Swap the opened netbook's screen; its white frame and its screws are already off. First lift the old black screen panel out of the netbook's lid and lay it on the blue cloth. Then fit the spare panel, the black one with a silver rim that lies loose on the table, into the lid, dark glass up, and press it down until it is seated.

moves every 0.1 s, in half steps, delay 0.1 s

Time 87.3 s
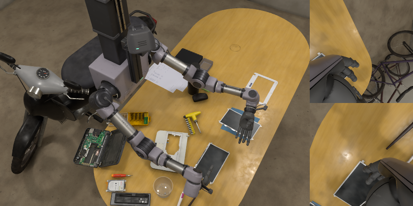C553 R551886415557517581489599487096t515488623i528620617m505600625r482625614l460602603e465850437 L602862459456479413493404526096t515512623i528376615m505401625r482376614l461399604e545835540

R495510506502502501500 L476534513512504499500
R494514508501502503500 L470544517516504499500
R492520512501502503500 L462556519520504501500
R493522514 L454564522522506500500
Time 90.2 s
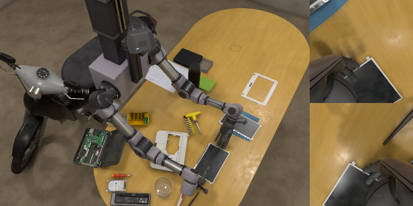C553 R548902422560516578485598491096t515488623i528620617m505600625r482624615l460602603e461858443 L577902468447516417493401486096t515512623i528378616m505400625r482376614l460399604e525858540

R501506512506500496500i501507495r499507495 L493506497494500504500i500498499r499492495
Rr499508494 L492506498494500504500i501495497r499493496
R497508507504500495500i501507495r499507494 Li501494496r499494497
Ri501507495r499506494 L492506498495500502500i501493495
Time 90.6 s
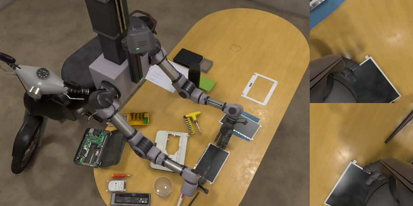C553 R549902422560514579486599493096t515488623i528622616m505600625r482626613l460602603e461857442 L577902467446514417494401487096t515512623i528377616m505400625r482375614l460399604e526858540

Rr500504496
Rr500503498 Li501493495
Rr500502501 Lr500496497
R496510505509500495500r500496504 L495510502493500505500
R493510501512500493500r501494505 L496510505488500507500r500497498
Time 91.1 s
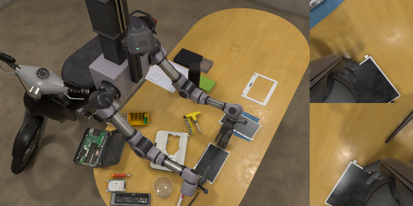C553 R549902422560514579487599493096t515488623i528621617m505600625r482625614l460602603e461857442 L577901467446513417494401488096t515512623i528376615m505400625r482375614l460399604e526858540

R493510501516502490500r500496504 L497510507484500510500r500498498
R491508500519502489500i501507495 L497510510481500513500r500499499
R493508501519500487500i501507495r500497502 L497510510481500513500r500500499
R493508501519500487500r500501498 L497508507481500513500r500500501
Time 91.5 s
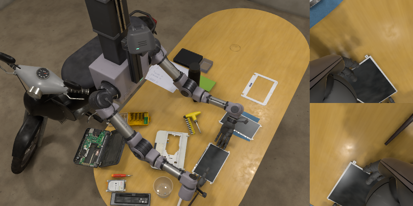C553 R547902420561503580492600502096t515488623i528621617m505600625r482624616l460602603e460855437 L578901469446502416501400498096t515512623i528376615m505400625r482375613l460399604e530856543

R495506502519502489500r499506494 L497506507481500511500r500501502
R494502504516502490500 L496502505484500510500r500502503
R494498504513502491500i501507495r499505494 L494498504487500509500r500503503
R496494505510502494500i501507495r500502497 L493494501490500506500i501494495r500505503
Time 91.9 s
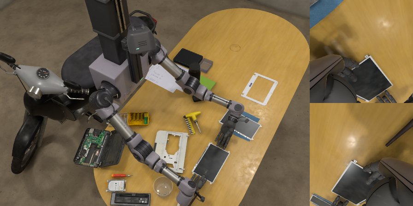C553 R546901419560491579499599512096t515488623i528623616m505600625r482627612l460602603e461852433 L580901471446490416506400507096t515512623i528374614m505400625r482373614l460399604e534853544

R497492505i501507495r500499501 L494492499
R497488505i501507495r501494506 L495488497r500503501
R500486504i501506495r501494506 L497484496i500499499r500501499
R503486504i500499500r501494506 L497484496496500503500i500502501r500500499
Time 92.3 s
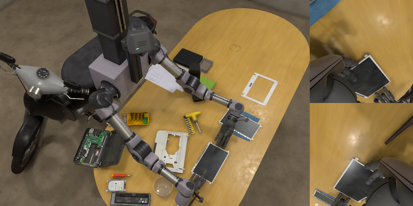C553 R545899419561489579501599514096t515488623i529630610m505600625r482630610l460602603e459854434 L579899472446488417508401509096t515512623i528373613m505400625r482373613l460399604e533854545

R503488504i499494504r501492507 L497486496i500503502r500504501
R503490504i499495504r501488508 L497490496r501509505
Ri500498501r501486508 L497494496r501514508
Rr501489506 Lr501514508
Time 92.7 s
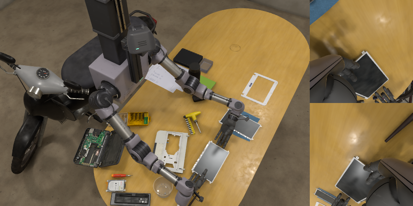C553 R545897419561489579500599514096t515488623i528623616m505600625r482626615l460602603e458855434 L579897472446488417508401510096t515512623i528378616m505400625r482372611l460399604e532854546

Lr501512507
Lr501511507
hold
Lr501508505
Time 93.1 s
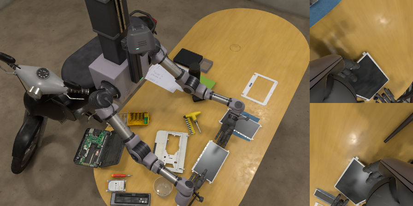C553 R545897419560489579500599513096t515488623i528620617m505600625r482625615l460602603e458854434 L579897472446488417508401509096t515512623i528378616m505400625r482377615l460399604e533854546

R505498509505504498500 L494500495496494505500r501506504
R500500509505508498500 L493500497496488505500r500504502
R496502509507512499500 L491502500497484505500r500503501
R495504511507512499500 L488504501498484508500r500499498
